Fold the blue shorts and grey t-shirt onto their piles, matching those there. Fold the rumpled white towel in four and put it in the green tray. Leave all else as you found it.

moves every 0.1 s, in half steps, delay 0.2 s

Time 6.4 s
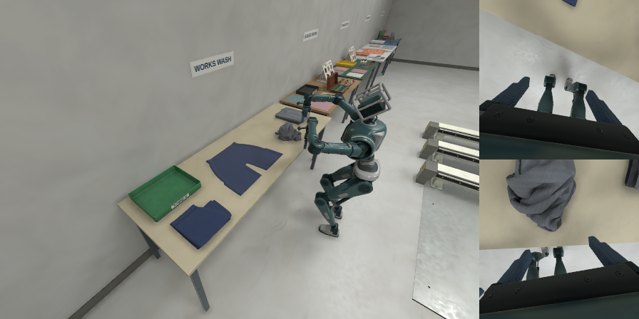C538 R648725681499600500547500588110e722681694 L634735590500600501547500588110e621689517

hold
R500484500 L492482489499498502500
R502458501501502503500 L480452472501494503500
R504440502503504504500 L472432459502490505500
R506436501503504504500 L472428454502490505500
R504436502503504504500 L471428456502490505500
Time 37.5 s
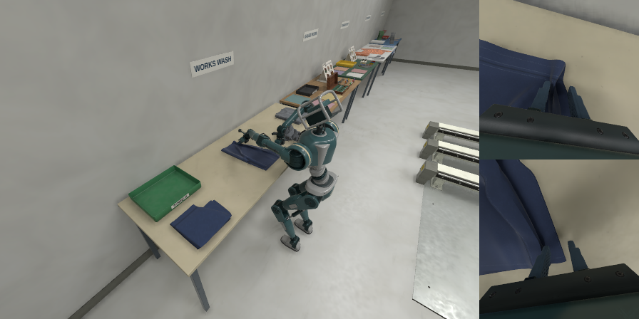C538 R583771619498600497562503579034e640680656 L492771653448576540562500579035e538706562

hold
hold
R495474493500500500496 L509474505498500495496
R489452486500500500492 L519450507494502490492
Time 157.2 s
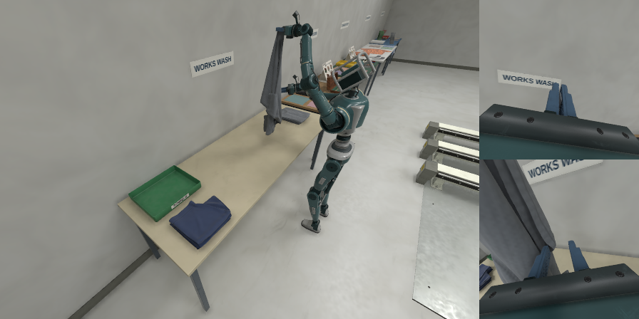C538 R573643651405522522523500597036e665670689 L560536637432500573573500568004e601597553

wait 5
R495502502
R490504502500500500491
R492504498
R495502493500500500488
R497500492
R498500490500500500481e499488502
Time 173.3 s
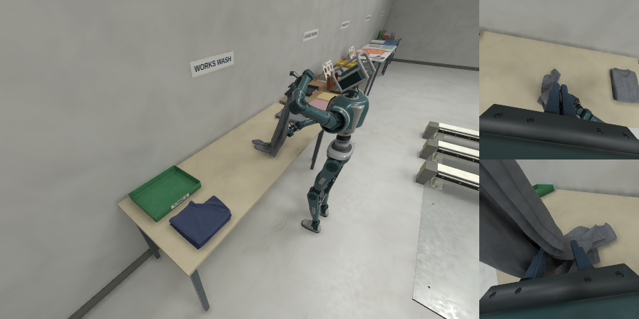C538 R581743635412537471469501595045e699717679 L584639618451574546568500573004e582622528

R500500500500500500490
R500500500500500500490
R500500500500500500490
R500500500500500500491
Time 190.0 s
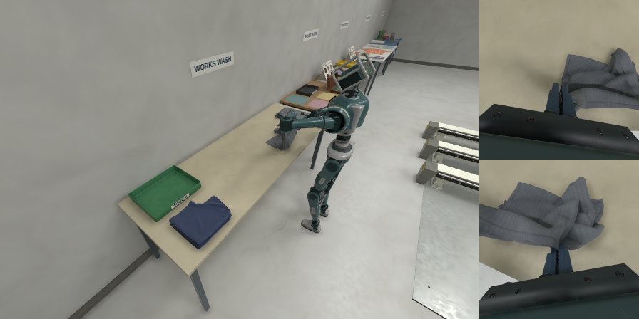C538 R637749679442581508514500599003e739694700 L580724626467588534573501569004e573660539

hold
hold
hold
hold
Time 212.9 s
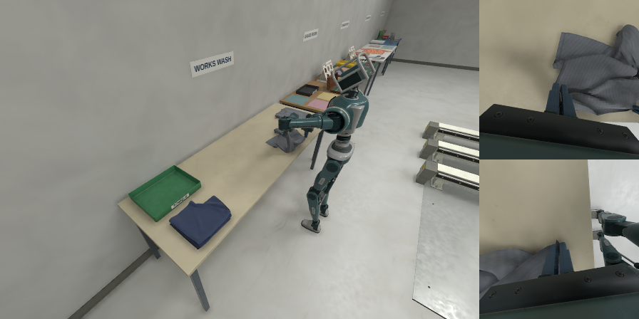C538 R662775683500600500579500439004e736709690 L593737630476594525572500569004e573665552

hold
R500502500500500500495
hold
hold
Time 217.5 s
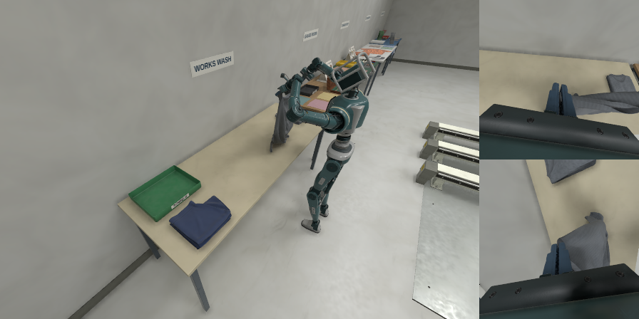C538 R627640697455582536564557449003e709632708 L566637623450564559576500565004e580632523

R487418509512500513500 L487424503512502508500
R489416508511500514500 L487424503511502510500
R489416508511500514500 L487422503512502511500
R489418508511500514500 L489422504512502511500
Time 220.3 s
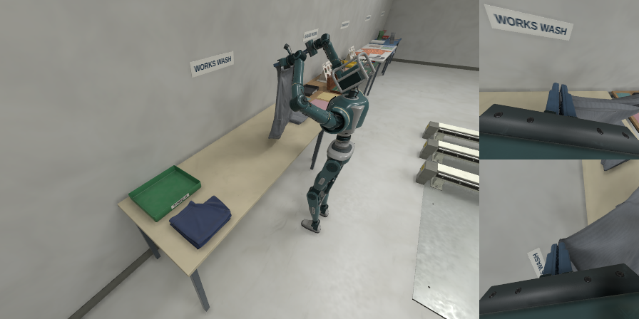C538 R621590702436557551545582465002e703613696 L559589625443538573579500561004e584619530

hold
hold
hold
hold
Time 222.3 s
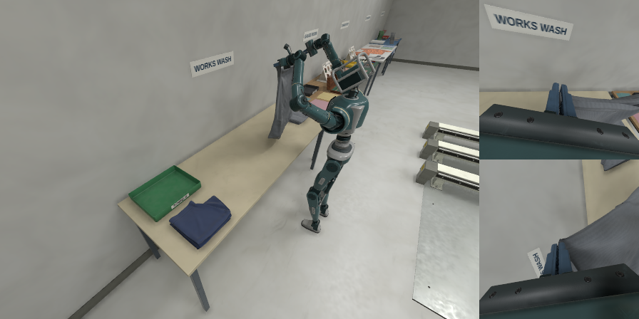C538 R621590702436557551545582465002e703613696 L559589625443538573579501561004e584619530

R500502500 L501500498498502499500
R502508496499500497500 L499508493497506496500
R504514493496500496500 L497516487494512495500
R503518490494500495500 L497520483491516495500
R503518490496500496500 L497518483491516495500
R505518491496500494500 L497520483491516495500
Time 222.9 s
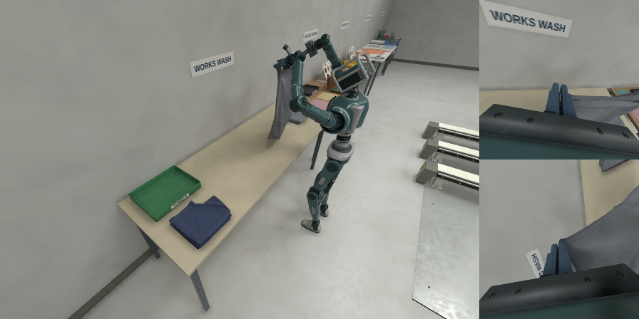C538 R621592701437560550547580463002e702613697 L559591623449541575583500556004e583621528

R505518494496500494500 L499520484493516496500
R504518493496500496500e506498501 L497518483493516496500
R505518491496500496500e510494498 L497520483492516494500
R505516491496500496500e510494498 L499520484492516494500
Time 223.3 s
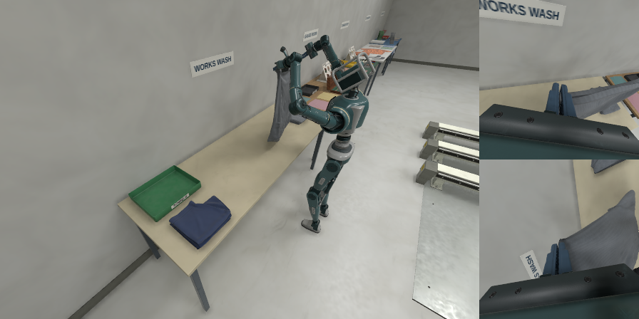C538 R622595700439563548550577461002e702614697 L559595620457547578588501548004e582624526

R505518491494500495500e507496499 L500518482491516495500
R505518491494500495500 L497518483491516495500
R504518493496500496500 L497518483491514495500
R503510495 L498512490495508497500
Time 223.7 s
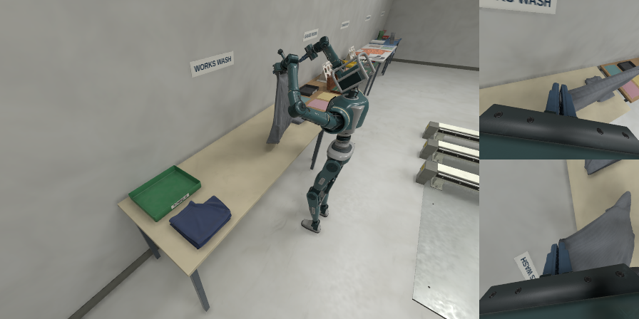C538 R623599698442567546553574458002e704613697 L558599617468553579593500537004e582627524

L500504496
hold
hold
hold
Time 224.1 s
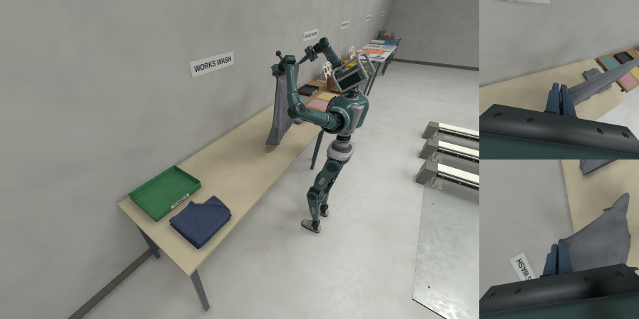C538 R623602697443569545554572457002e705614697 L558602614475556579595500531004e581628524

hold
hold
hold
hold
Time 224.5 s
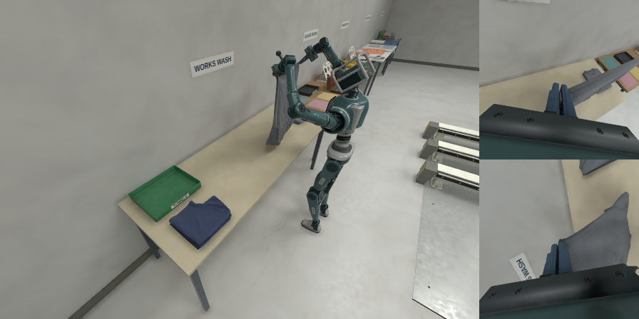C538 R623602697443569545554572457002e705614697 L558602614475556579595500531004e581628524

hold
hold
hold
hold
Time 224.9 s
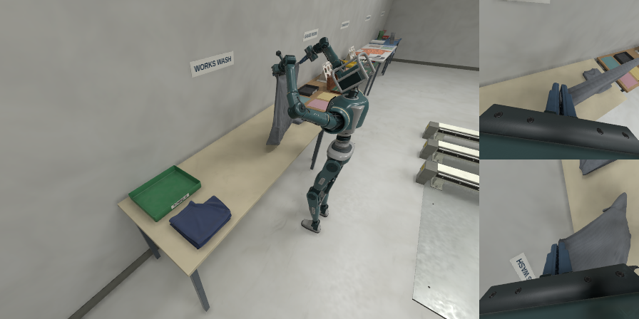C538 R623602697443569545554572457002e705614697 L558602614475556579595500531004e581628524

hold
hold
hold
hold
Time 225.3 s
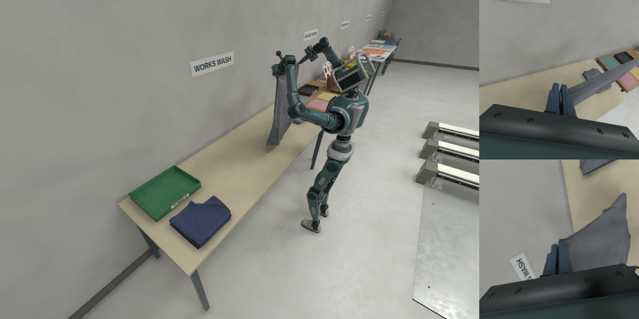C538 R623602697443569545554572457002e705614697 L558602614475556579595500531004e581628524

hold
hold
hold
hold
hold
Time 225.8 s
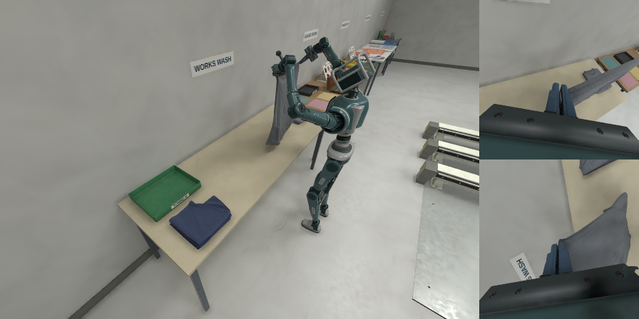C538 R623602697443569545554572457002e705614697 L558602614475556579595500531004e581628524

hold
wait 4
R491500513507496495500 L515498505500496496500
R485500526513490491500 L529498513500490491500
R480500530516486490500 L537498516499486488500
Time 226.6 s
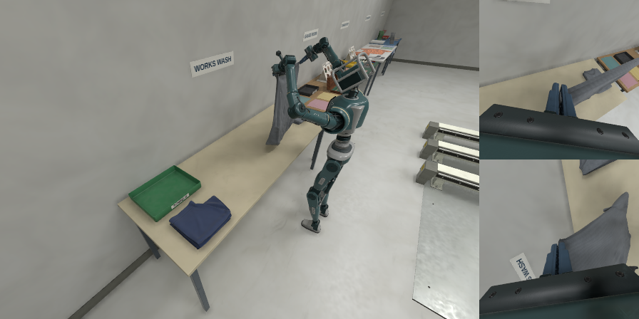C538 R623602697443569545554572457002e705614697 L558602614475556579595500531004e581628524

R480498530516486490500 L538498517499484488500
R480498530516486490500 L537496515501484489500e508480506
R481498529516486490500 L537498515501486489500e510478507
R481498529518486491500 L537496515499486488500
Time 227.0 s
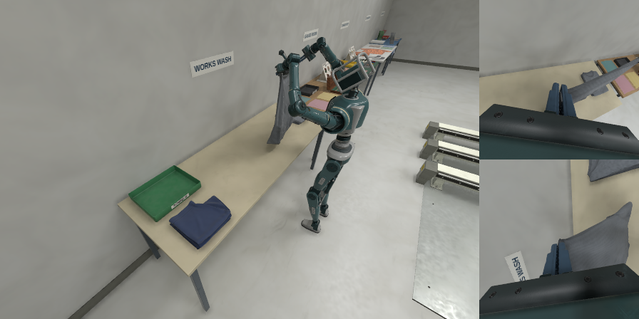C538 R620602703444568547562572469002e703614697 L565601618472558576592492540004e582625525

R480498530517486493500 L538498517499486488500
R480496530515486492500 L537498516499486488500
R481496529516488490500 L537498515499486488500
R479498528516488490500 L536498514499486488500
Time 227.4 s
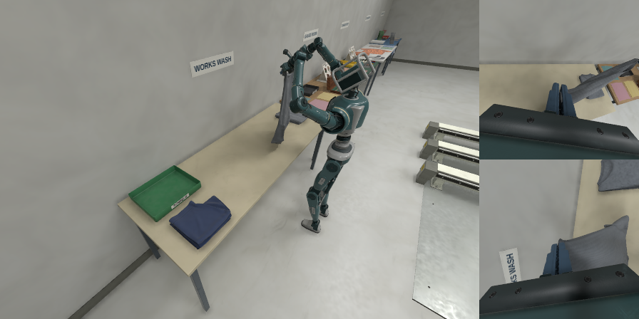C538 R615601710444566549570570487002e700614696 L574601621468561573585484550004e584619529

R478498529516486490500 L536498514502486487500
R480498530516486490500 L537496515502486487500
R481498529517486493500 L537498515499486488500
R481498529517486493500 L539498515499486488500
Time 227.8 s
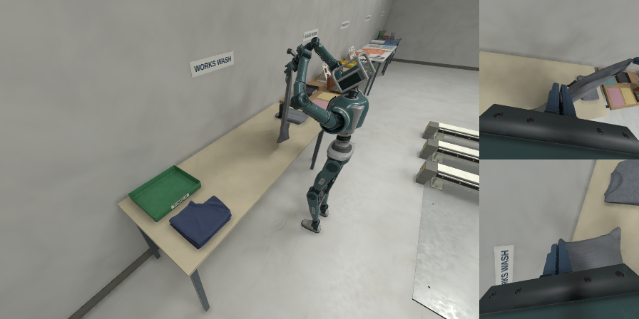C538 R610601716444565551576565502002e697614695 L581600624466563570577476559004e586615533

R480498530516486490500 L537496515499486488500
R480498530516486490500 L537498516499486488500
R478496529516486490500 L537498516499486488500
R481496529518488491500 L537498515499486488500
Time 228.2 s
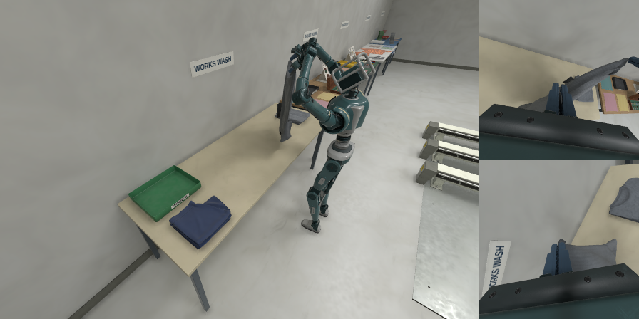C538 R607600721443562553579560515002e695615695 L588600627465566566570471566004e588611536

R481498529517488493500 L537498515502486487500
R481498529515486492500 L537498515501486489500
R478498529516486490500 L539498515499486488500
R478498529516486490500 L537496515499486488500e523474521
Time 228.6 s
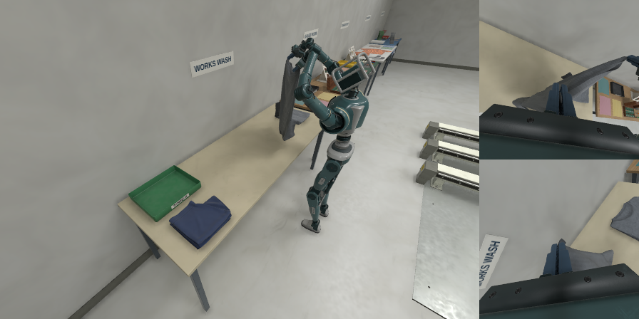C538 R602600728442560555580552529002e692615694 L596600630464569563560465572004e591607542

R480498530518486491500 L537496515501484489500
R481496529518486491500 L537498515501484489500
R482496527515488492500 L536498514499486488500
R487498516509492496500 L522500509
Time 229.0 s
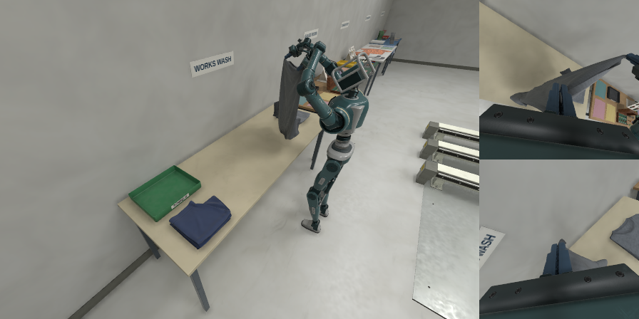C538 R598600734440558556580541543002e688615692 L604599634463572559548461578004e596602546

L508500502502498496500
hold
hold
hold
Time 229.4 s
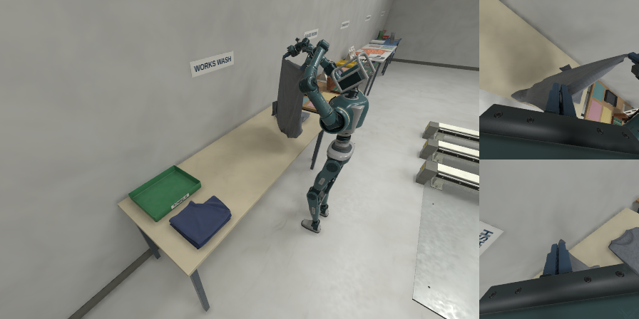C538 R595599738439556556579535551002e686615691 L609599636464574556541458581004e599599550

hold
hold
hold
hold
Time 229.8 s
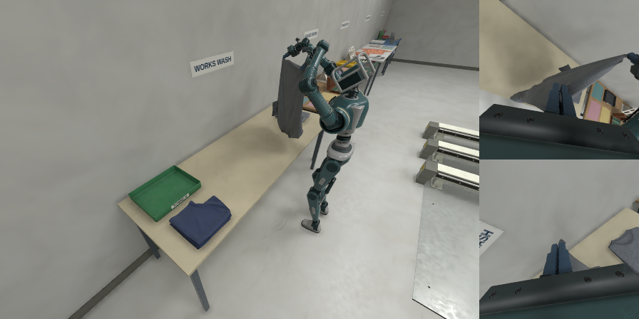C538 R595599738439556556579535551002e686615691 L609599636464574557541458581004e599599550

hold
B499497502
B498494506
B497489510
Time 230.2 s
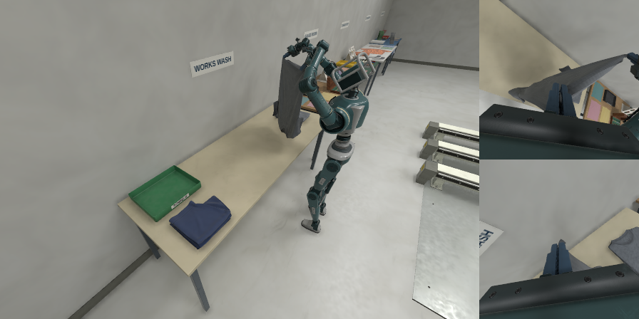C538 R595599738439556556579535551002e686615691 L609599636464574557541458581004e599600550

B496485514
B495481517
B494478521
B493474524
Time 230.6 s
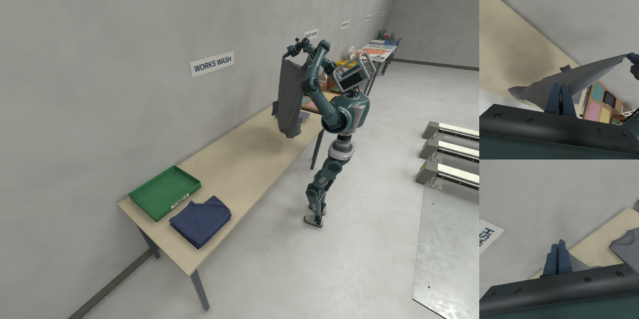C538 R594599737437556554577535554002e687615694 L611599636462574556538458582004e605600550

B493471527
B492469529
B491466531
B491464533
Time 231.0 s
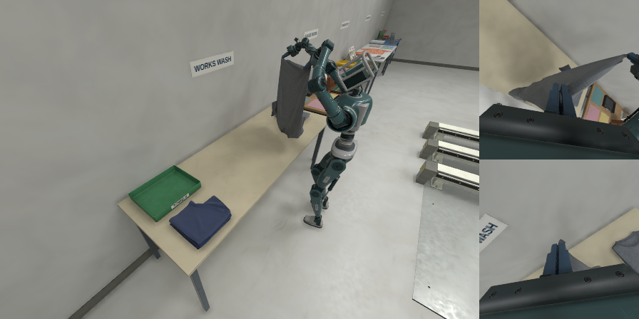C538 R593599737434556550573535558002e687615699 L616599637459574553533458584004e614600550

B491463535
B490462536
B490461536
B490460536
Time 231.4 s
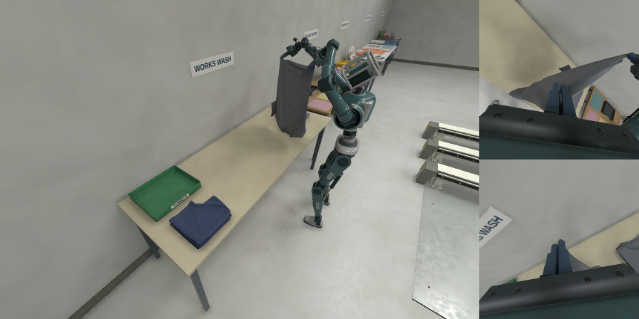C538 R590599736429556543567535565002e688615708 L623599639454574549525458587004e629600552

B490460536
L499500502498500499500 B490461536
B491463535
B491464534
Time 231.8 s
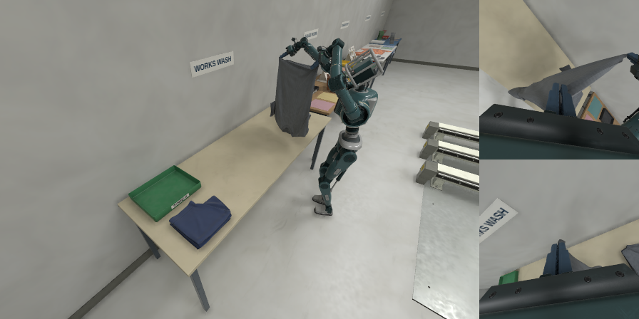C538 R587599735425556534559535573002e688615720 L632599643448574543514458590004e650599558

L501500498 B491465532
B492468530
B492470528
B493474525
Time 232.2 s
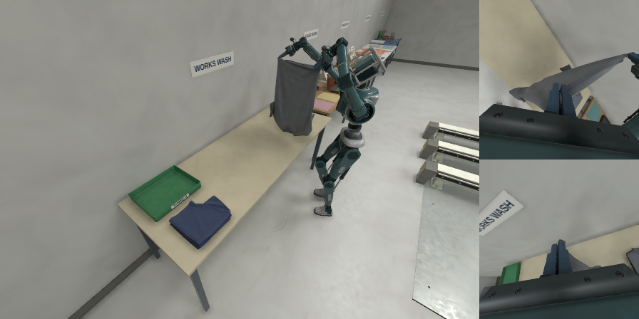C538 R585599734422556528553535578002e686615726 L637599645445574538506458591004e661599562

B494477522
B495480518
B495483515
B496488511
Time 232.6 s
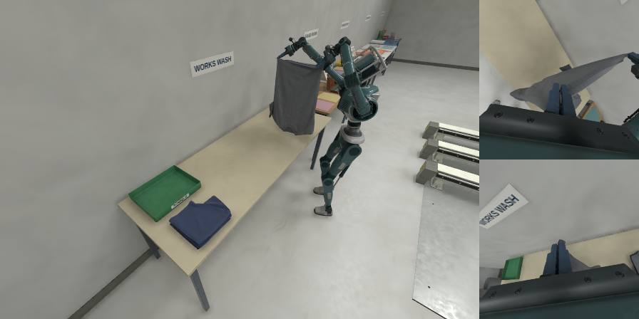C538 R583599732420556521546535582002e685615734 L643599649442574533499458591004e674599568

B498492507
B499496504
hold
hold
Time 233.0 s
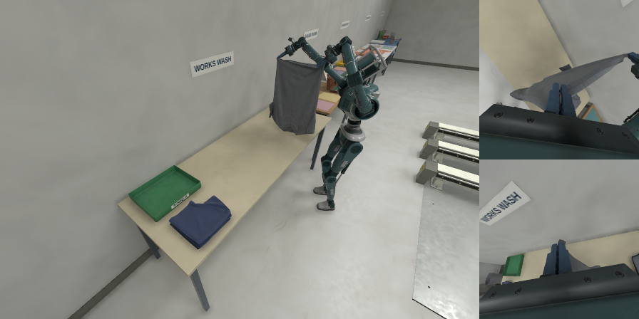C538 R583599732419556519544535583002e684615736 L645599650441574531496458591004e677599570

B500498501
B499497503
B499496504
B499495504
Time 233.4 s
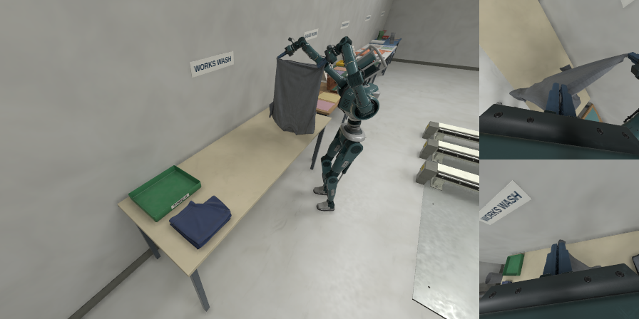C538 R582599732419556519543535583002e684615736 L644599650441574531496458591004e678599570

B498494505
B498494506
B498493507
B498492507
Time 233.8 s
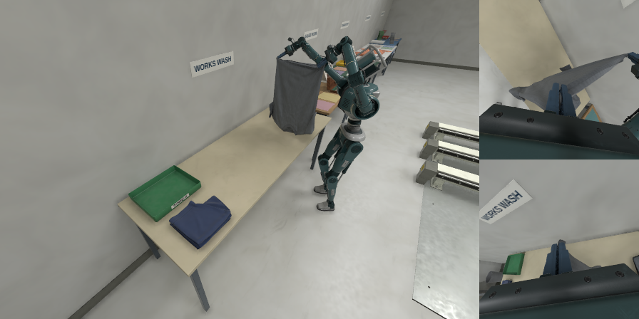C538 R582599732419556517542535584002e684615737 L645599651441574530494458591004e680599572

B498491508
B498491508
B497491509
B497491509
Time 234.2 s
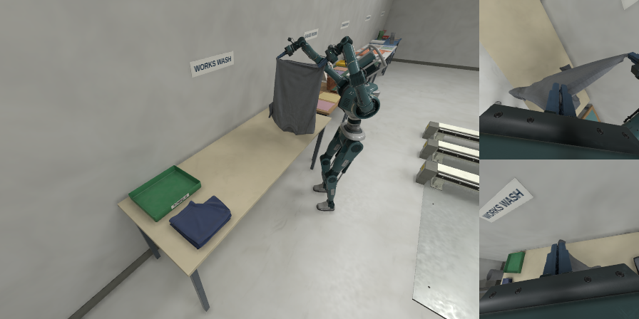C538 R581599732419556516540535585002e683615739 L646599652440574529492458591004e683599574

B497490509
B497489509
B497489510
B497490510
